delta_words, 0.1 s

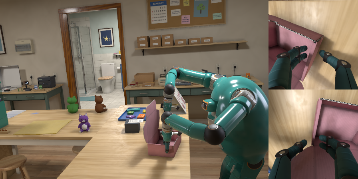R 169 604 1684, -16 99 3, -16 0 -99, 32, tips 0 -25 145, 12 24 147, -12 24 147. L 142 672 1430, -2 92 38, -9 38 -92, 32, tips 0 25 146, 12 -24 147, -12 -24 146. Base. Camera 732, -2 21 98, 100 8 0

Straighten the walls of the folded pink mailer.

R right 21 down 9 near 12 cw 8 open 2t500499500i500501500m500501500 L left 4 up 3 away 1 tipnear 6 cw 4 tipleft 3 open 2t500501500i500499500m500499500 B500500500
